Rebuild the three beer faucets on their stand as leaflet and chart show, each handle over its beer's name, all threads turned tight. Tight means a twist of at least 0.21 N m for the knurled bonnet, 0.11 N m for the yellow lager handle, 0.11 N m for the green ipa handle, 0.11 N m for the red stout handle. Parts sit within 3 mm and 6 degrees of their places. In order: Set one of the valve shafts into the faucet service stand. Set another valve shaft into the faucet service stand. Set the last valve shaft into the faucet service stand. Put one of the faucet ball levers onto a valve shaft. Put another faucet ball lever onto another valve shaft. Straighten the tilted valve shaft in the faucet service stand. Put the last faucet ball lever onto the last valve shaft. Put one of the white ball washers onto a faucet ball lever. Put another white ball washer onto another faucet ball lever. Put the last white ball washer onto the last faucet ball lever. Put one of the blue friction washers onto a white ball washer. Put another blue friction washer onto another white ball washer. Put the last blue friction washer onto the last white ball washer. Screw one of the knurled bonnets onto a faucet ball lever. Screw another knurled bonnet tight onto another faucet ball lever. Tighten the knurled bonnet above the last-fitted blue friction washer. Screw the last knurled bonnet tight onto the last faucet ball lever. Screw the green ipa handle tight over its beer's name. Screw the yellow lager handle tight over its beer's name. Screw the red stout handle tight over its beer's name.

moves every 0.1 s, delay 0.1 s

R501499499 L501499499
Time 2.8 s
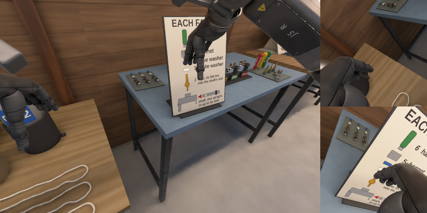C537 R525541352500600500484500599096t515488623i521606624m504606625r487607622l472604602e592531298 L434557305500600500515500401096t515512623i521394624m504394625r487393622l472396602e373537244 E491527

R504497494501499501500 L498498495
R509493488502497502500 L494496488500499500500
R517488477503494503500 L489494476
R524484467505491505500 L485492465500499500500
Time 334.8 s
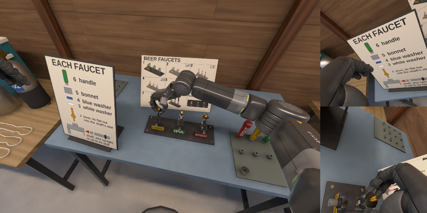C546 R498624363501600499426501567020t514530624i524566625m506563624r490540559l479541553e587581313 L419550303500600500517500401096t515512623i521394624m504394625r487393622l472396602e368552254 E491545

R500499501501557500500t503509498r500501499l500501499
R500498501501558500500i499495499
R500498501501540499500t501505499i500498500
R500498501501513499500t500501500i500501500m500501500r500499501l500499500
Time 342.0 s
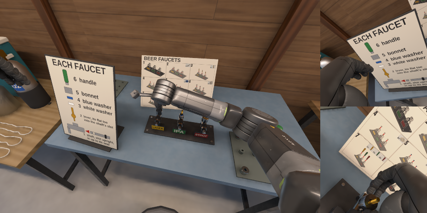C546 R498624363499600500504500600023t513526625i523565625m507563625r491541557l479540552e572590315 L419550303500600500517500401096t515512623i521394624m504394625r487393622l472396602e368552254 E491545

R501500500499456499500t502500500i500503500m500503500e532489495
R502500500499443499500t502500499i500504500m500503500
R503500499500441500500t500500499i500502500m500503500e532482495
R502499500500444501500i500500501
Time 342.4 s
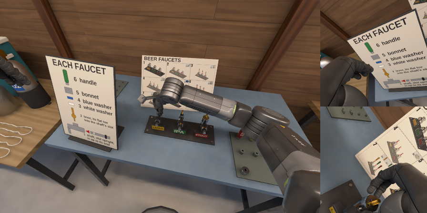C546 R498624363501600499460501592028t515523625i523568625m506566625r491541557l478539553e581587313 L419550303500600500517500401096t515512623i521394624m504394625r487393622l472396602e368552254 E491545

R501498499500447501500i500499500
R501499499500450501500m500501500r500500501
R501499499500451501500r500499503l501500502
R501499499499450500500i500501500m500501500r500499506
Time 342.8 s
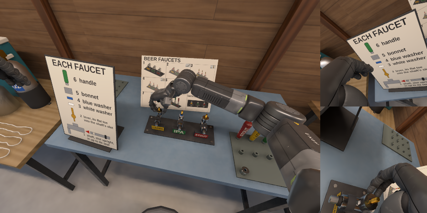C546 R498624363501600500409501542029t515524624i523568625m506568625r491541557l478539553e586582313 L419551303500600500517500401096t515512623i521394624m504394625r487393622l472396602e368552253 E491545

R501498499499447500500l500500504
R501498499500443500500
R501499498500440501500t500501500r500500502l500500503
R500498498500440501500i500501501m501500501r499500503l500500503e436477517
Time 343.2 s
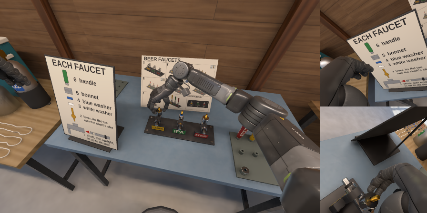C546 R498624363501600500404501472030t515524624i523569625m506569625r491540563l478539557e573580318 L419551303500600500517500401096t515512623i521394624m504394625r487393622l472396602e368552253 E491545

R501498498499458500500t500504500i500497500m501496500
R501497499500485499500t500504500i500496500m500496500
R503500499500517499500t500504500i500495500m500496500
R503500500501542499500t500502500i500499500m500499500
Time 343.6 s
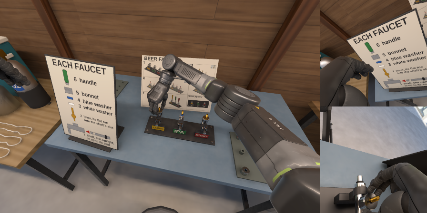C546 R498624362500600500434500425025t515526624i523567625m507566625r490540566l478539559e557574322 L419551303501600500517500401096t515512623i521394624m504394625r487393622l472396602e369552253 E491545

R503500500501556500500t502519495i499493498m500493497r500501498l501500498e560513487
R502499500501560500500t504532487i498485494m499485493r500500497
R501499500500557501500t505535484i497481493m499482491l501500497
R500499500500552501500t504531486i497482493m499483492r500500497
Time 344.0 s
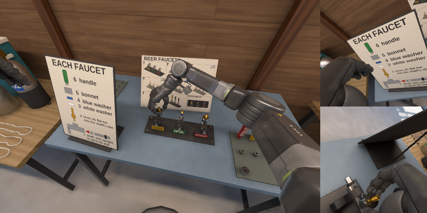C546 R498624363502600500402502480020t515530624i524566625m506565625r490540564l479539558e576578318 L419550303500600500517500401096t515512623i521394624m504394625r487393622l472396602e368552254 E491545

R499498500501549501500t504531487i497481494m499482493r500500497l501501498e524503489
R499498500501548501500t503526490i498484495m499486494r500500497l501501498e513512490
R500498501501549501500r500500497l500500498
R500499501501551500500t503522493i499489497m500490496l500500498
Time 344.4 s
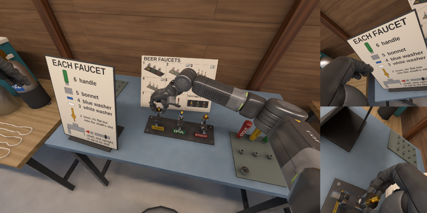C546 R498624363501600500412501547020t514529624i523565625m506563625r490540561l479540555e586581314 L419551303500600500517500401096t515512623i521394624m504394625r487393622l472396602e368552254 E491545

R500499502501554500500t504518495i499492498m500492497r500501497l500500498
R501499502500558500500t504513496i499494498m500495498l500501498
R501498502500561500500t506510498i499497499m500496499l500501498
R500498501501551500500t507508498m500499500r500501499
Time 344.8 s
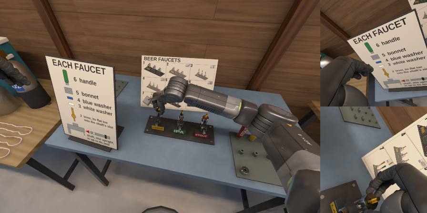C546 R498624363500600499465501594019t511528624i524564625m506562624r490541558l478540552e581586314 L419550303500600500517500401096t515512623i521394624m504394625r487393622l472396602e368552254 E491545

R498498500501530499500t509511498l500501499
Rt511511498m500499500r500501499
Rr500501499
Rr500502499
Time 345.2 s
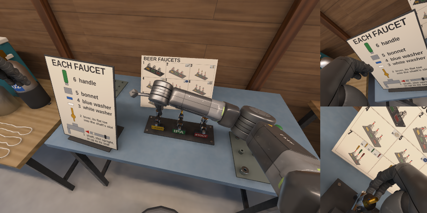C546 R499624363500600500511500599019t509527624i524563625m506560624r490542556l478542551e571589315 L419550303500600500517500401096t515512623i521394624m504394625r487393622l472396602e368552254 E491545

Rt509509499r500501500
R498499501500497500500t501504500i500499500
R498499501500491500500t498500500i500501500m500501500r500499500
R498499500499476500500t499500499r500499500
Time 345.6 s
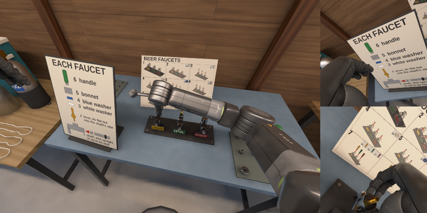C546 R498624363500600500510500600021t511526625i524563625m506560624r490543556l478542551e571589315 L419550303500600500517500401096t515512623i521394624m504394625r487393622l472396602e368552254 E491545

R499500500499460500500t500500499i500503500m500502500
R501500499500450500500t501500499i500503500m500502500e534488494
R502499499500450500500t500499500i500503500m500503500
R502498499500465501500i500501500
